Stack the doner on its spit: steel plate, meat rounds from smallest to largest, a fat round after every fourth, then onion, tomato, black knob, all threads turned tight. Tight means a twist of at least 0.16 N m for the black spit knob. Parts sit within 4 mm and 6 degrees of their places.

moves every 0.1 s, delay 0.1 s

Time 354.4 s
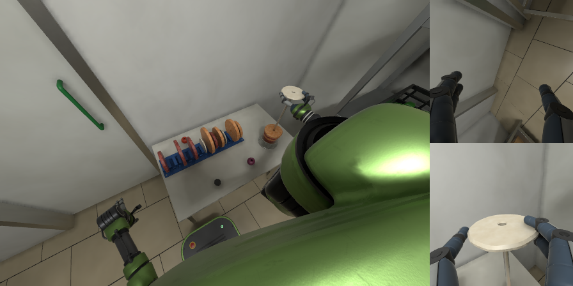C556 R600623406501500600600500499092t500436646i512546647m488545646e563656291 L377724281455578544555563445126t500575645i512426647m488426647e454661205 E471556

R501511498503500499500
R501518497503500499500
R501522498
R500531498
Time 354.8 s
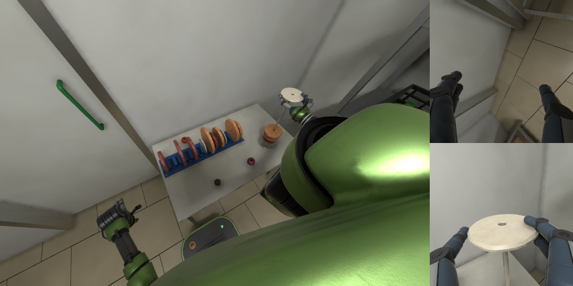C556 R600629405501497600600499499092t500436646i512546647m488545646e562657289 L377724281455578544555563445126t500575645i512426647m488426647e453661205 E471556

R500540499
R499553498
R500562499
R500570499
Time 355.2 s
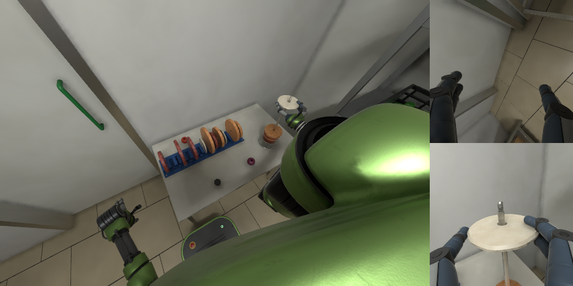C556 R600644405501497600600499499092t500436646i512546647m488545646e560658287 L377724281455578544555563445126t500575645i512426647m488426647e454661205 E471556

R500572499
R500573498
R500572499
R500570499
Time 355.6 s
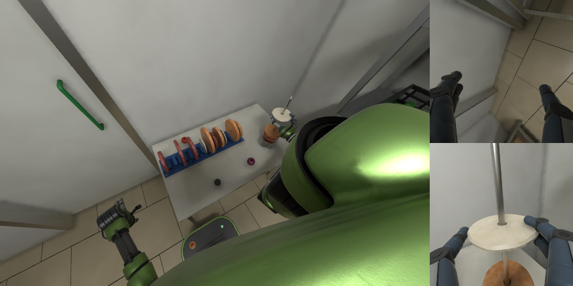C556 R600668405501497600600499499092t500436646i512546647m488545646e560658287 L377724281455578544555563445126t500575645i512426647m488426647e454661205 E471556

R499565499
R499553499
R499541499
R500530499
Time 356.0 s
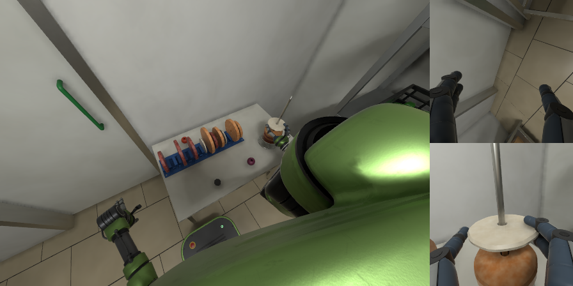C556 R600688405501497600600499499092t500436646i512546647m488545646e563656291 L377724281455578544555563445126t500575645i512426647m488426647e453661205 E471556

R500523498
R500514498
hold
hold
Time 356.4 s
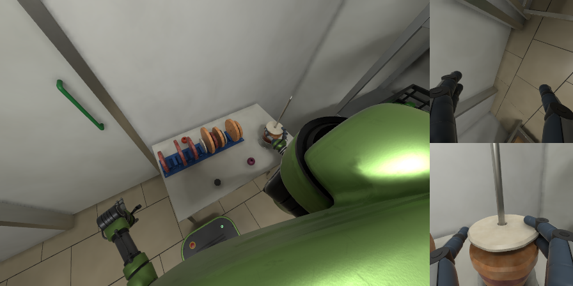C556 R600694405501497600600499499092t500436646i512546647m488545646e566655293 L377724281455578544555563445126t500575645i512426647m488426647e453661205 E471556

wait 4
R499499499
hold
hold
R499498494t500503501i500500501m500500501
R499498490t500496500i500513501m500513502
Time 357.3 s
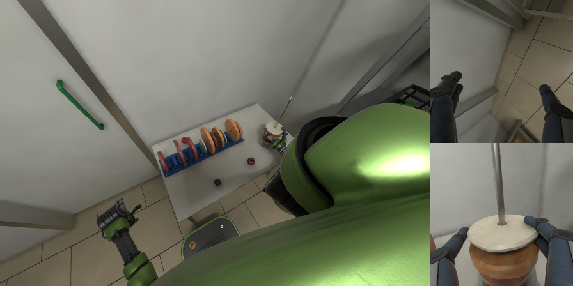C556 R600694405501497600600499499092t500436646i512546647m488545646e566655293 L377724281455578544555563445126t500575645i512426647m488426647e453661205 E471556

R499498486t500487498i500527499m500524500
R499498485t500484497i500530497m500527498
R500499484t500488497i500527494m500525495
R499499481i500513496m500521493
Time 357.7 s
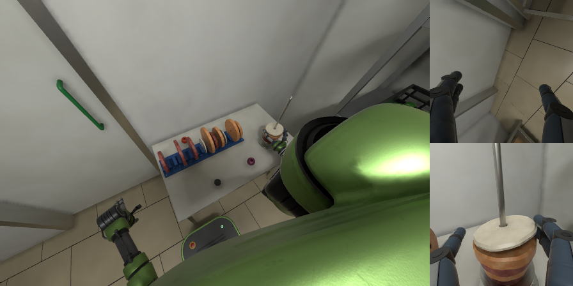C556 R600694401501497600600499499126t500423644i512573646m488569647e563656290 L377724281455578544555563445126t500575645i512426647m488426647e454661205 E471556

R499499472i500503498m500509497
R496499463501499499500i500499500m500501499
R487498461501496493500m500496502
R475496466501493486500m500497501
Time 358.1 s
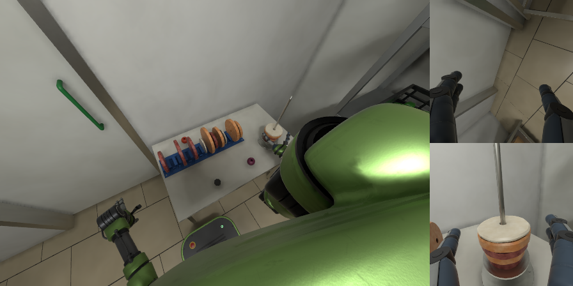C556 R599694391500497600600498500126t500420643i512579644m488580643e558659282 L377724281455578544555563445126t500575645i512426647m488426647e453661205 E471556

R466496474500491481500
R461496479500489479500i500499500
R459497482499488478500
R458498483498488478500
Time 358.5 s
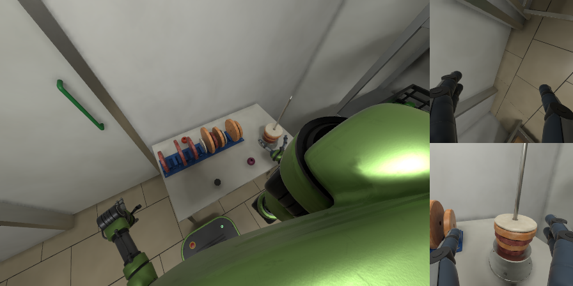C556 R589693384490498599597478510126t500420643i512579644m488579644e550661275 L377724281455578544555563445126t500575645i512426647m488426647e454661205 E471556

R457498484498488478500
R457498485498488478500
R457498486497488478500
R458498487497488478500
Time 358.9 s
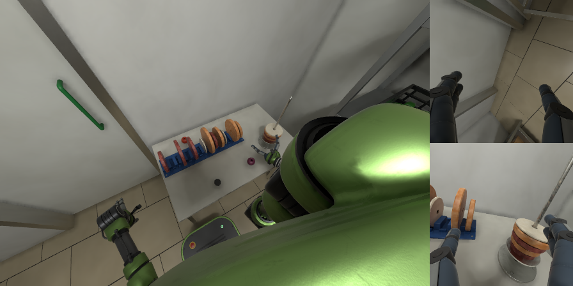C556 R574693379477505597586455523126t500420643i512578644m488579644e542662268 L377724281455578544555563445126t500575645i512426647m488426647e454661205 E471556

R458498487496488479500
R458498488496487479500
R457498489496488479500
R457498491496488478500
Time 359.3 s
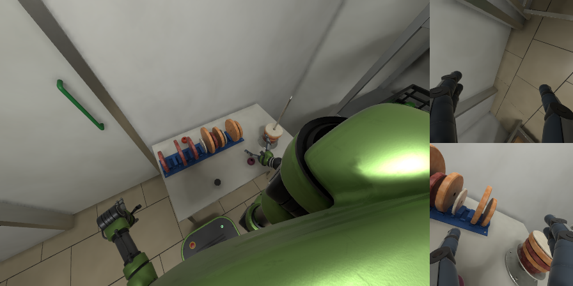C556 R560693374466516593569437536126t500420643i512578644m488579644e537661262 L378724281455578544555563445126t500575645i512426647m488426647e454661205 E471556

R457498494496488478500
R456498496496488479500
R454499500496488479500
R452499502496488479500
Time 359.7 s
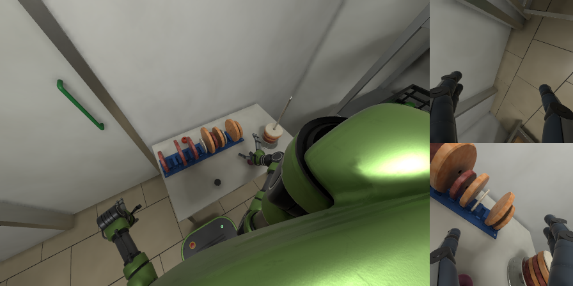C556 R545693372459529587545424547126t500420643i512578644m488579644e536661256 L378724281455578544555563445126t500575645i512426647m488426647e454661205 E471556

R451501506497487479500
R450503508497487479500
R449505511498487479500
R449507512498487479500
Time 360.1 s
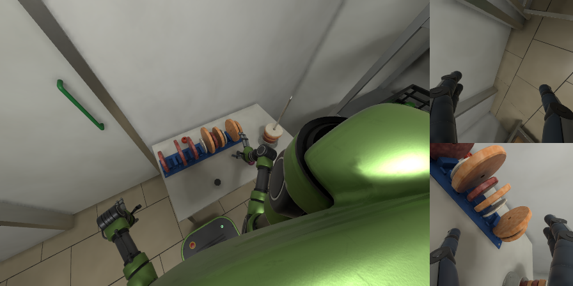C556 R529694374456543579519418555126t500420643i512578644m488579644e540661256 L378724281455578544555563445126t500575645i512426647m488426647e454661205 E471556

R450509513498487479500
R453511513498487478500
R456513515498488478500
R460516518498489479500
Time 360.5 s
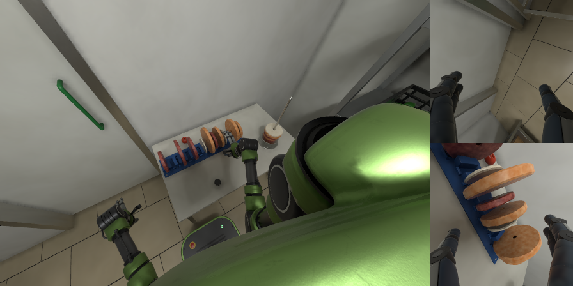C556 R512698378458555572490418557126t500420643i512578644m488579644e542662264 L378724281455578544555563445126t500575645i512426647m488426647e454661205 E471556

R465523525498491484500
R470528530499494489500
R476529531
R482526527500498497500
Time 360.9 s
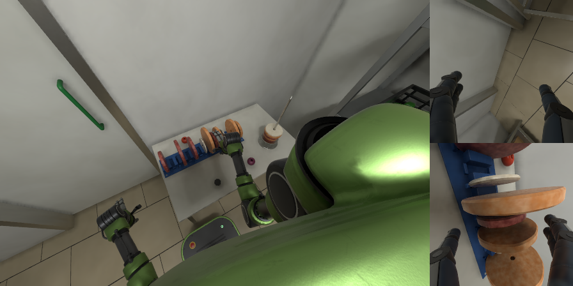C556 R501706387462564567470423556126t500420643i512578644m488579644e539661277 L378724281455578544555563445126t500575645i512426647m488426647e454661205 E471556

R487521522
R491516517
R494510510
hold
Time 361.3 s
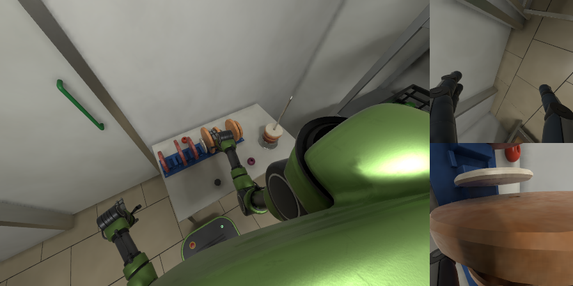C556 R496713394462564567468423556126t500420643i512578644m488579644e537660284 L378724281455578544555563445126t500575645i512426647m488426647e454661205 E471556

hold
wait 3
R501500500
hold
hold
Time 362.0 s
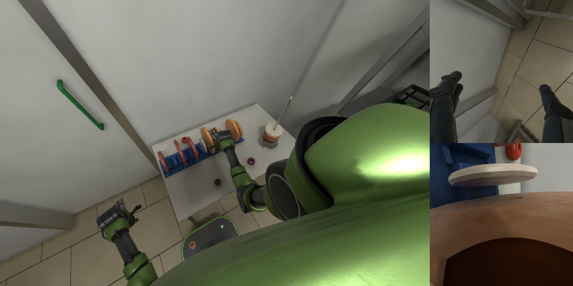C556 R496714395462564567468423556126t500420643i512578644m488579644e537660285 L378724281455578544555563445126t500575645i512426647m488426647e454661205 E471556

hold
R501500500t500503502i500499501m500497502
R502500501i500498502
Rm500497502
R501500500t500504502i500499501m500498501
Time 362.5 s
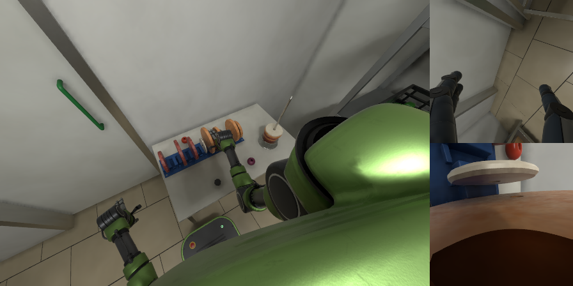C556 R496714395462564567468423556126t500423645i512577645m488576645e537660285 L378724281455578544555563445126t500575645i512426647m488426647e454661205 E471556

Rt500501500i500498501
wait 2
Rt500509500i500491501m500491501
Rt500511501i500487501m500488501
Rt500513501i500491501m500491501
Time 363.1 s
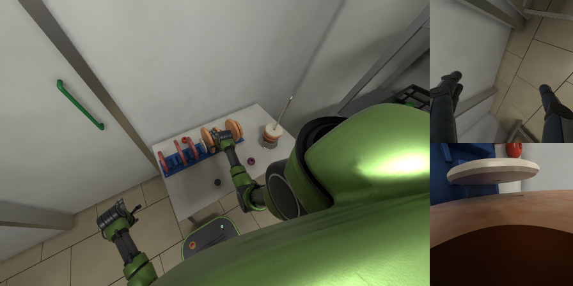C556 R496714395462564567468423556126t500427645i512572646m488572646e537660285 L378724281455578544555563445126t500575645i512426647m488426647e454661205 E471556

Rt500504503i500497502m500497502
Rt500512505i500492504m500492504
Rt500519506i500485505m500485505
R501494499t500520505i500484505m500483505
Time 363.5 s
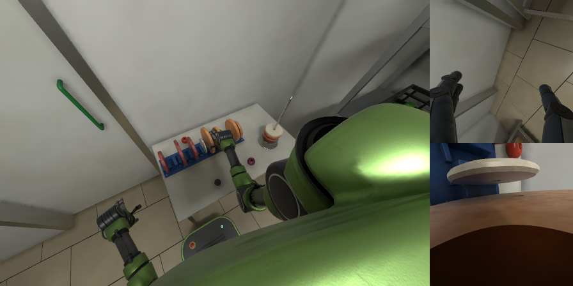C556 R496714395462564566468424556126t500429646i512572646m488572646e537660285 L378724281455578544555563445126t500575645i512426647m488426647e454661205 E471556

R502484497t500520504i500483504m500483504
R503468494
R505452491500501501500i500484504
R508440487501501502500t500521505i500485504m500485504
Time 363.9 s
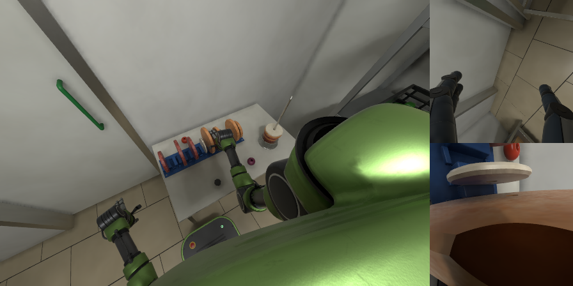C556 R497709394462565566468424556124t500429645i512570647m488570647e537660283 L378724281455578544555563445126t500575645i512426647m488426647e454661205 E471556

R511433485501501504500
R514430483502502506500
R517430482502503509500
R520432484503504514500
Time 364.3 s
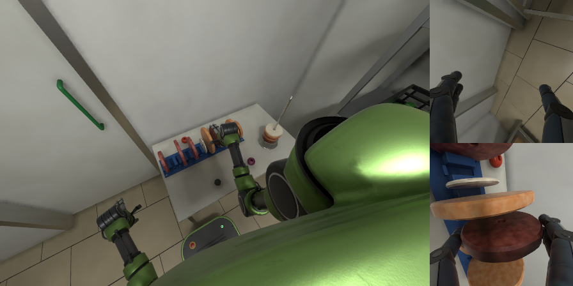C556 R500688389461562568473422556125t500429645i512571647m488570647e539661280 L378724281455578544555563445126t500575645i512426647m488426647e454661205 E471556

R524436489504505518500
R527442495505506521500
R528450502506508523500
R530457508506509523500
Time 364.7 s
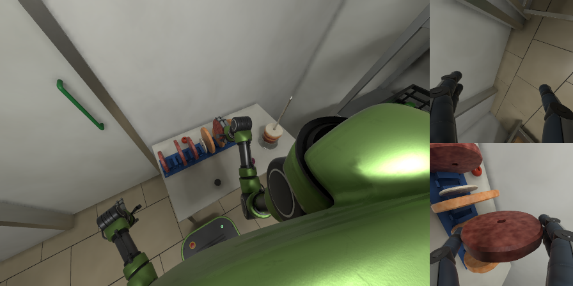C556 R509665387453549573495416553125t500429645i512571647m488570647e541661278 L378724281455578544555563445126t500575645i512426647m488426647e454661205 E471556

R531463512506509523500
R533466514506510522500
R535468515505511522500
R538469516505512522500
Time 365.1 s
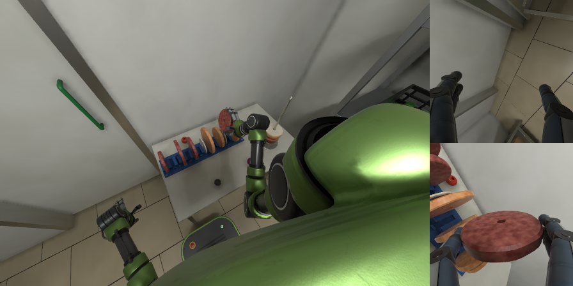C556 R518655391451534580520415548125t500429645i512570647m488570647e543661279 L378724281455578544555563445126t500575645i512426647m488426647e454661205 E471556

R542470516504512522500
R545471516504513522500
R548471515503513522500
R550470513503513522500
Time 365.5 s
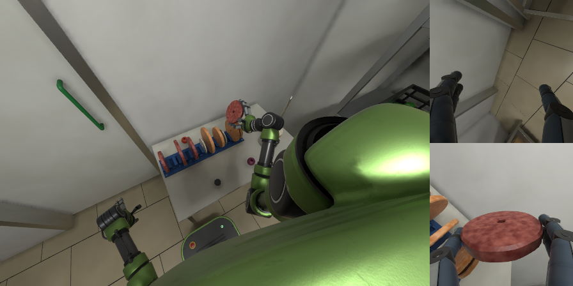C556 R534644398457517589550423539125t500429645i512570647m488570647e546661282 L378724281455578544555563445126t500575645i512426647m488426647e454661205 E471556

R554470511503513521500
R557469509502512521500
R560468507501512522500
R562467504500511522500
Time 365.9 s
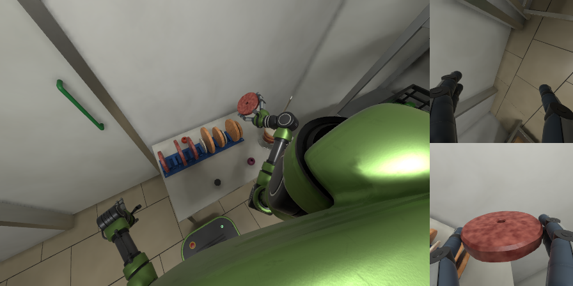C556 R550635401466508594570435531125t500429645i512570647m488570647e551659286 L378724281455578544555563445126t500575645i512426647m488426647e454661205 E471556

R563467501499511522500
R564468499498510522500
R564469497497509522500
R562474497497508523500
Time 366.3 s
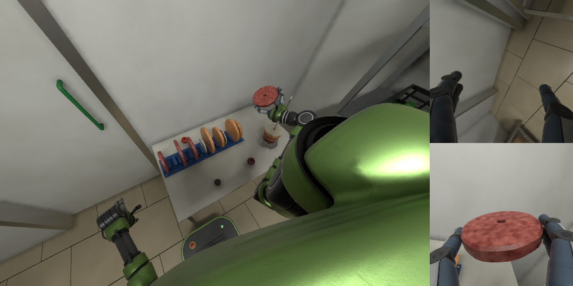C556 R573623403477503597589459522125t500429645i512571647m488571647e558657291 L377724281455578544555563445126t500575645i512426647m488426647e454661205 E471556

R558482498497507523500
R552491501498508523500
R547499504498509522500
R539504505499509520500
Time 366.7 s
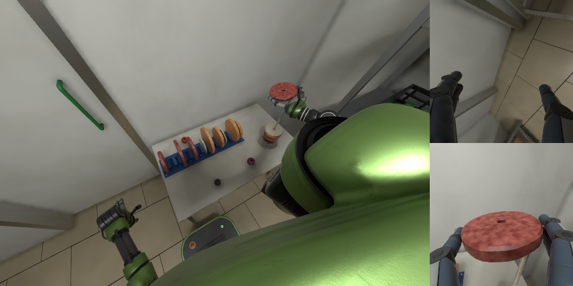C556 R590619403484502599597481516124t500429646i512571647m488571647e566655294 L377724281455578544555563445126t500575645i512426647m488426647e453661205 E471556

R531506504500507516500
R520505502501505511500
R511502500
hold
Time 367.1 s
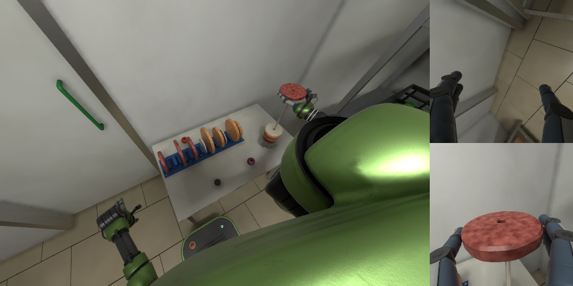C556 R600621405491500600600499509124t500429646i512571647m488571647e567654294 L377724281455578544555563445126t500575645i512426647m488426647e453661205 E471556

hold
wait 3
R499498498
R498497498
hold
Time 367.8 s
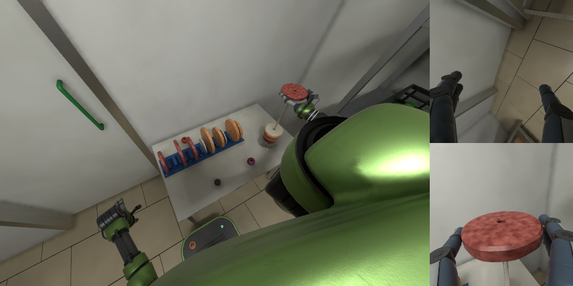C556 R601621405492500600600500508124t500429646i512571647m488571647e567654293 L377724281455578544555563445126t500575645i512426647m488426647e453661205 E471556

hold
hold
hold
R500505498502500500500
R501511497503500501500
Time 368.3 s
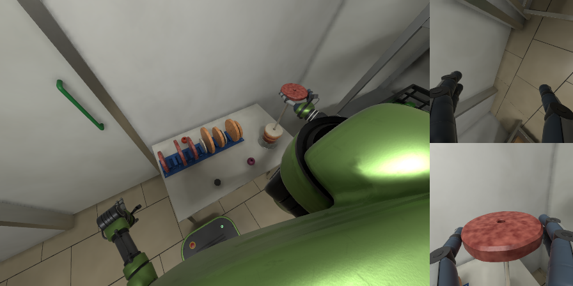C556 R600622405492500600600500508124t500429646i512571647m488571647e567654293 L377724281455578544555563445126t500575645i512426647m488426647e453661205 E471556

R501518498503500501500
R500520498
R499525498
R499531498
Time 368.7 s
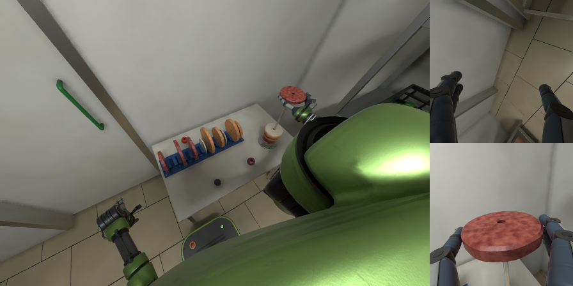C556 R601628405492497600600500508124t500429646i512571647m488571647e565655292 L377724281455578544555563445126t500575645i512426647m488426647e453661205 E471556

R499542498
R500553499
R499561498
R499564499
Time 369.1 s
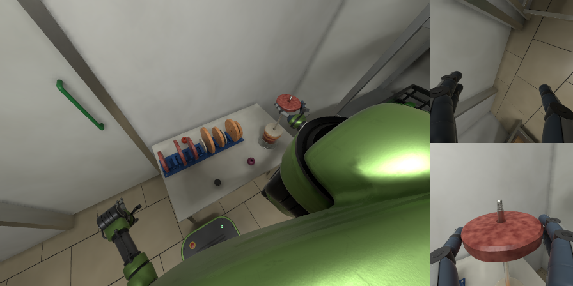C556 R601645405492497600600500508124t500429646i512571647m488571647e563657289 L377724281455578544555563445126t500575645i512426647m488426647e453661205 E471556

R499565498
R499566498
R499566498
R500565498
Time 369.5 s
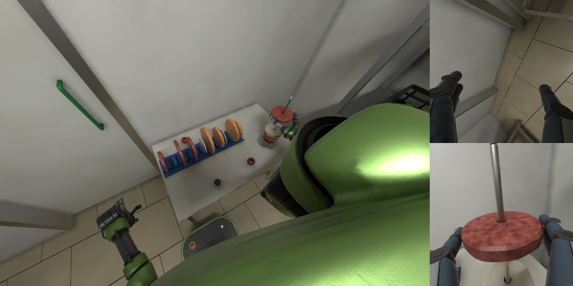C556 R601667405492497600600500508124t500429646i512571647m488571647e563656289 L377724281455578544555563445126t500575645i512426647m488426647e453661205 E471556

R500560499
R499554499
R499543499
R499533498
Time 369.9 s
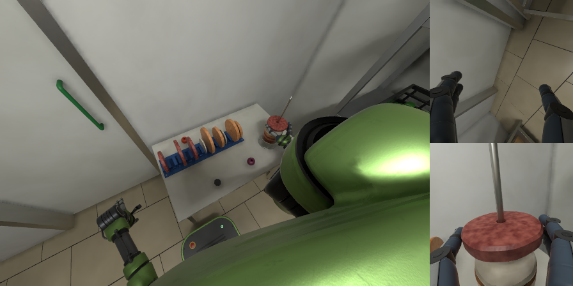C556 R601686405492496600600501508124t500429646i512571647m488571647e567654294 L377724281455578544555563445126t500575645i512426647m488426647e453661205 E471556

R499524498
R499520498
R500512499
hold
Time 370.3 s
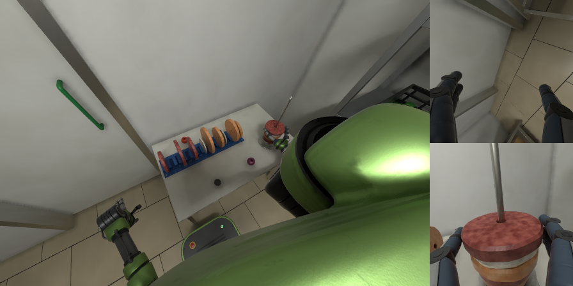C556 R600694405492497600600500508124t500429646i512571647m488571647e571652297 L377724281455578544555563445126t500575645i512426647m488426647e453661205 E471556

R500500499
hold
hold
R500499489t500511503i500493502m500492502
